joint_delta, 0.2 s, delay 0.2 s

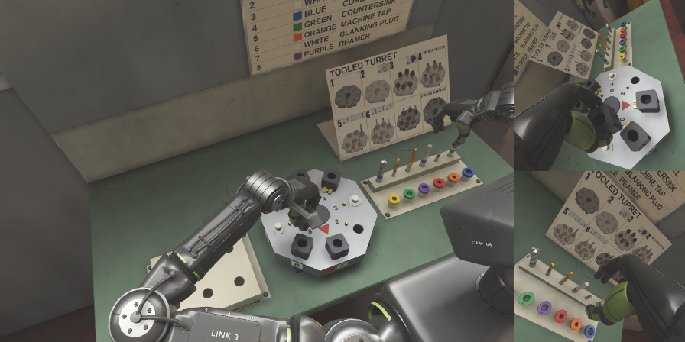R joints 80 77 -64 126 -109 80 -132, 432 -307 200, 0 0 -100, 100 0 0, 48, tips 15 15 124, 24 78 125, 6 78 125, -10 40 66, -22 39 59. L joints 107 64 -95 129 99 -56 5, 370 143 190, 0 1 -100, -48 87 1, 40, tips 15 -18 124, 24 -74 126, 6 -74 125, -10 -43 56, -22 -41 51. Torso joints 467. Base. Camera -42 339 929, 61 -15 -78, -34 -93 -10

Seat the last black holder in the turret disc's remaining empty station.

R500501500501500499500500t500500500i500500500m500500500r500500500l501500500 L541313493556323480914485t502471492i498514496m500513496r500501500l500500500 B500500500
